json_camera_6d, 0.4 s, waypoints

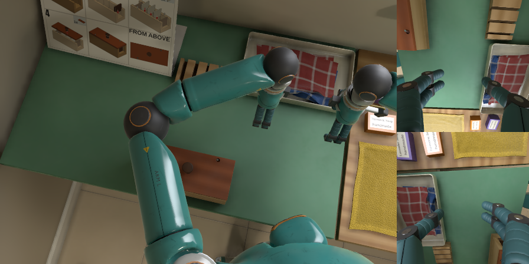R 350 -28 999, 1 31 95, -22 93 -30, 70, tips 0 -44 145, 12 43 147, -12 43 147. L 170 -66 1010, 1 30 95, 22 -93 29, 69, tips 0 44 146, 12 -43 147, -12 -43 146. Base. Camera 1121, -1 -31 -95
{"right": {"position": [0.350, -0.028, 0.999], "rotation": [0.976, 0.203, -0.073, -0.216, 0.929, -0.299], "gripper": 0.070, "thumb": [0.000, -0.044, 0.145], "index": [0.012, 0.043, 0.147], "middle": [-0.012, 0.043, 0.147]}, "left": {"position": [0.170, -0.066, 1.010], "rotation": [-0.976, -0.203, 0.074, 0.216, -0.932, 0.292], "gripper": 0.069, "thumb": [0.000, 0.044, 0.146], "index": [0.012, -0.043, 0.147], "middle": [-0.012, -0.043, 0.146]}, "base": [0.000, 0.000, 0.000]}

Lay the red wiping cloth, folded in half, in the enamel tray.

{"done": true}
